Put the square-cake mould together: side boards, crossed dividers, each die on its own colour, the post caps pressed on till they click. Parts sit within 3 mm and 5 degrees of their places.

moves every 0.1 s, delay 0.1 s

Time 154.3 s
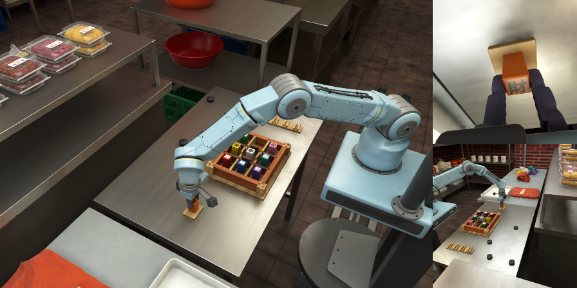C542 R477727430500600500550500587025e545632446

hold
hold
hold
R501489502
R505477506
R515471518
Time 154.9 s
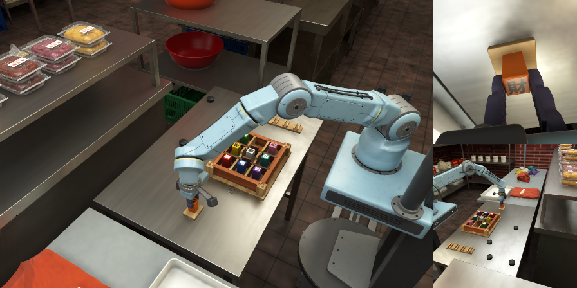C542 R478724430500600500550500587025e546628447

R525473530
R531476537
R534480540
R535485540
R535488541
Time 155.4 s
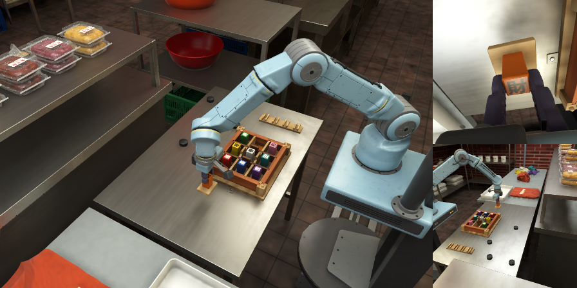C542 R493711449499600500550500587025e556606459

R535490542
R536491542
R536492542500500500500
R536493542
R535495542
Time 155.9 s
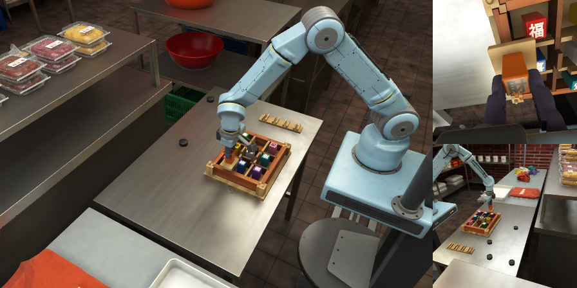C542 R512706472499600500550500587025e567592473

R535496542
R535497542500500500500
R535499541
R531502537
R525505530
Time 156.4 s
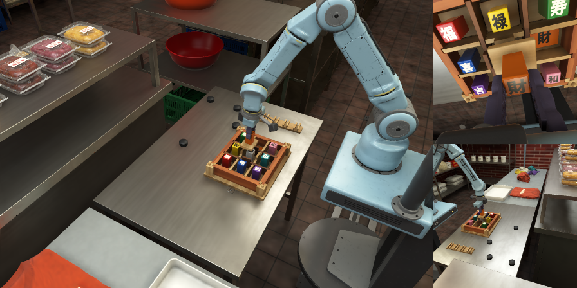C542 R532705497499600500550501587025e576586487

R518507521
R511508513
R505506506
hold
hold
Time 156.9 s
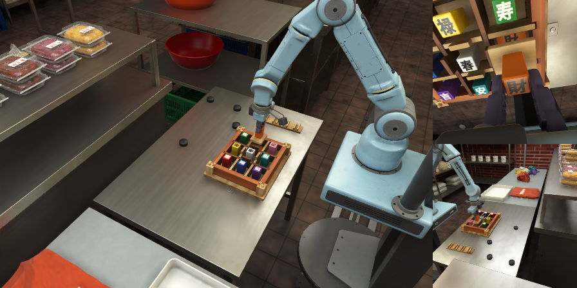C542 R537708504499600500550500587025e577587492

hold
R500508499
R500516499
R500521500
R500521500
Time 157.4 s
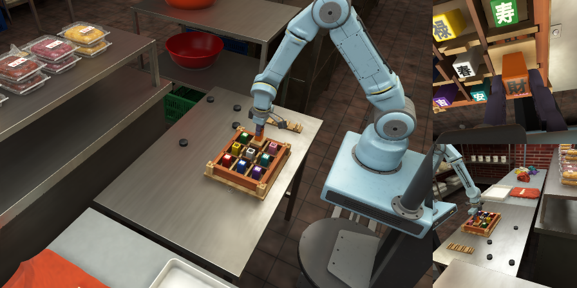C542 R537714504499600500549500587025e573590493

R500521500
R500519500
R501515500
R500511500
hold
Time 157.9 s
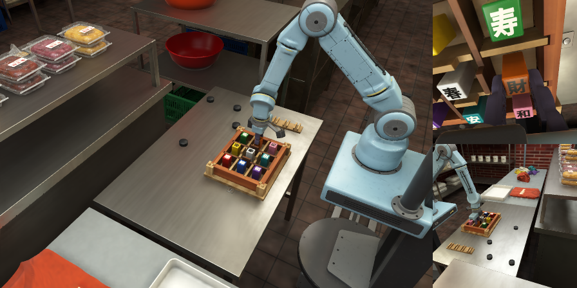C542 R537723504499600500550500587025e567597494

R500501500
hold
hold
R500500500500500499510
R500500500500500499509
hold
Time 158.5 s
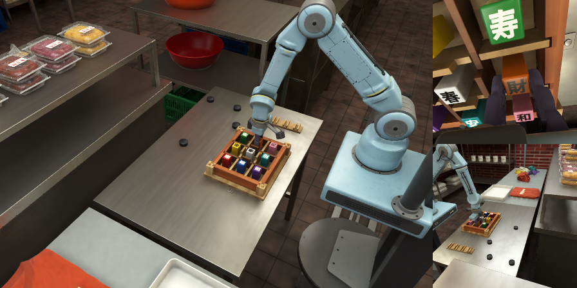C542 R537724504500600500550500587031e566597494

hold
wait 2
R500499499
R500496498
R500488499
R499479501
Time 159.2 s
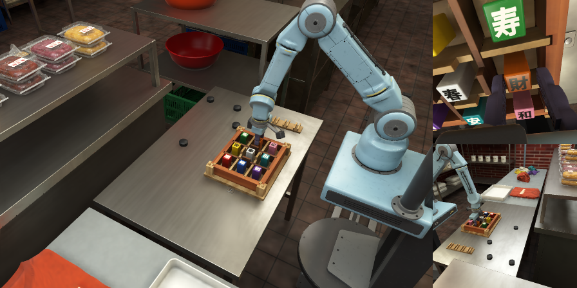C542 R537721503500600500550500587034e568595494

R498472506500498500500
R496471513500495500500
R491485527499489500500
R487502539499484500512
R485514544500483500500
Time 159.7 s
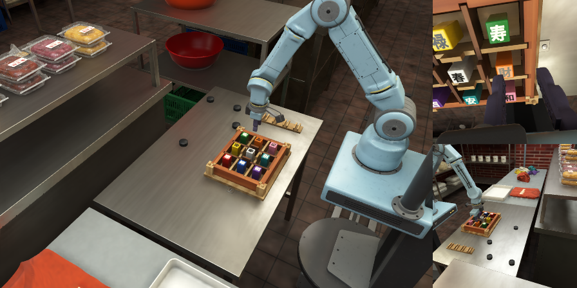C542 R533712514500600500536500593036e574592501

R486516543500483500500
R486517543500483500500
R487517541500484500500
R489516534500486500500
R491515528500489501500
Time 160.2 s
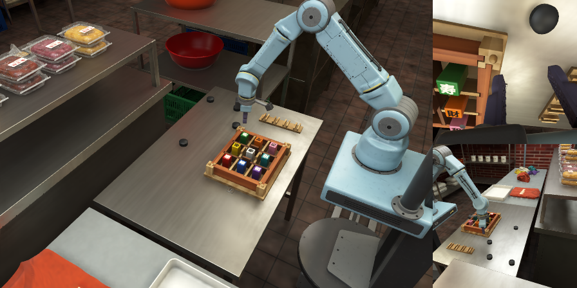C542 R526721536500600500506500600046e571605518

R493512518500493501500
R496510511500496500500
R498506505
hold
hold
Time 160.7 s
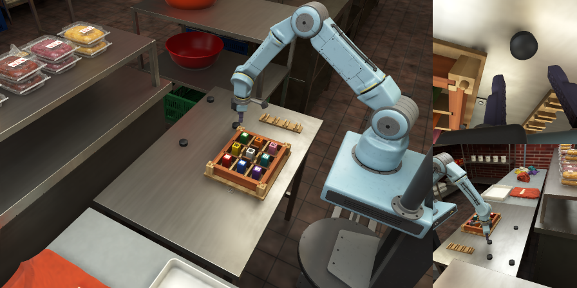C542 R524725542500600500498500600046e570610523

hold
R495507503
R490515506
R491522505
R495524501
R498521501
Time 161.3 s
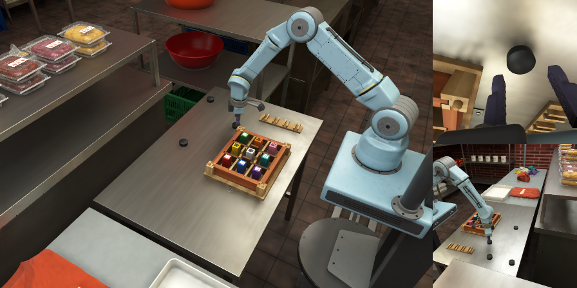C542 R521732544500600500499500600046e566618525

R499514502
R500506502
hold
hold
R500500500500499500479
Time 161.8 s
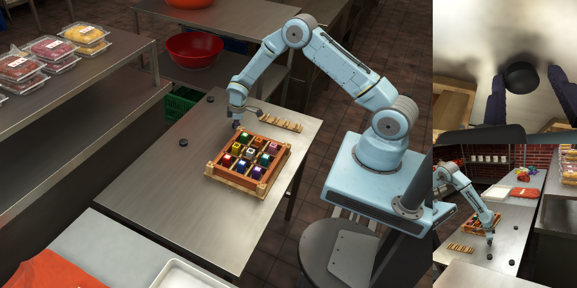C542 R520737545500600500499500600046e565621526

hold
hold
hold
hold
hold
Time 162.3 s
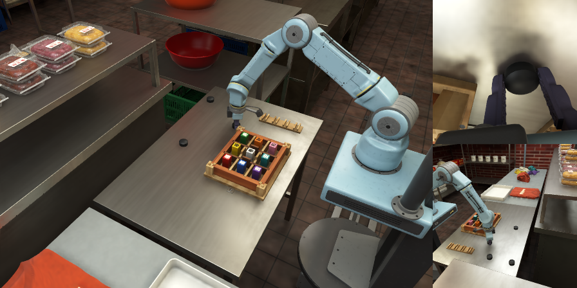C542 R520737545500600500498500600035e565621526

hold
hold
R502490498500501500500
R505480495500502500500
R514473487500505500500
R522471478500509500500
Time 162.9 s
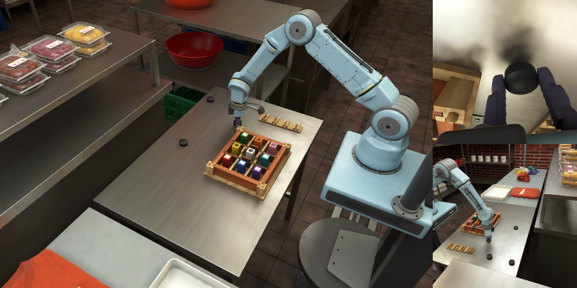C542 R523730542500600500502500600035e568613523

R529474471500511500500
R533479468500513500500
R535485466500514500500
R535487464500514500500
R535490465500513500500
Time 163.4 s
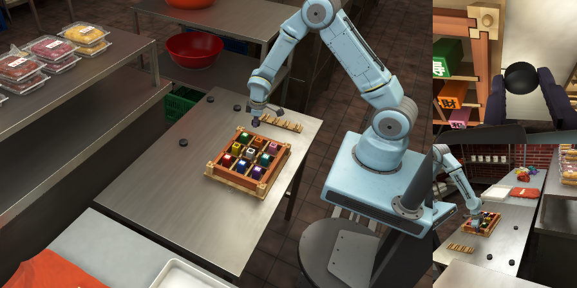C542 R541719524499600500526500597035e575595510

R536492465500514500500
R535494466500514500500
R534496466500513500500
R530499470500511500500
R525501476500510499500
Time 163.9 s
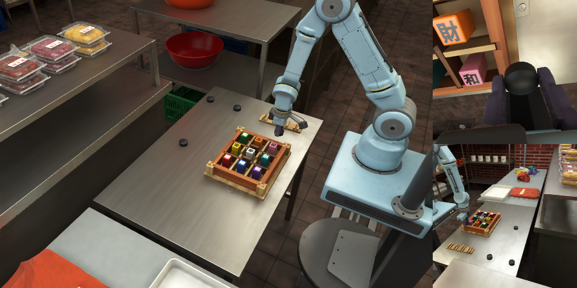C542 R560717506498600501549500587035e579587498

R518502482499507500500
R511503489499504500500
R506503495
hold
hold
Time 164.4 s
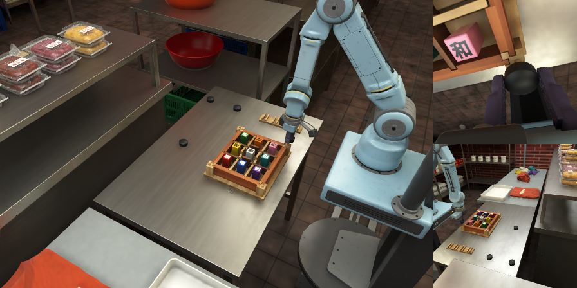C542 R566718501499600500555501583035e578586496

hold
R499504501500500499500
R499509501499500499500
R499510500
R500508500
R499507500
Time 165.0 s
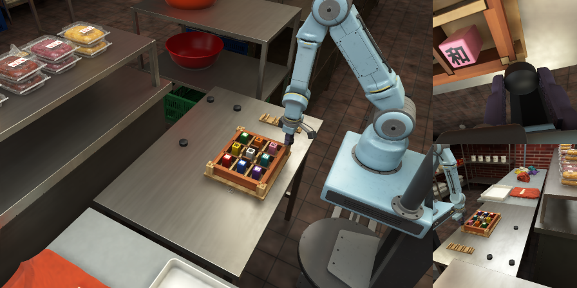C542 R565722501500600499555501583035e575590498

R499507501
R500506500
R500504500
R500504500
R500506500
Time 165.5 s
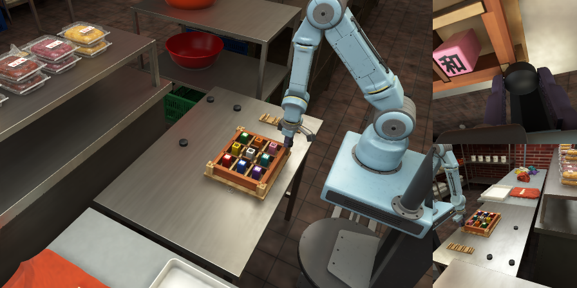C542 R565724501500600499555501583035e573592498

hold
hold
R500504500499500500500
R500502500499500500511
hold
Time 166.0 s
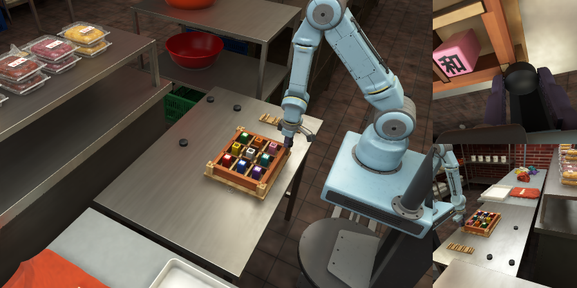C542 R565724501500600500555500584036e573592498

hold
hold
hold
hold
R500498499
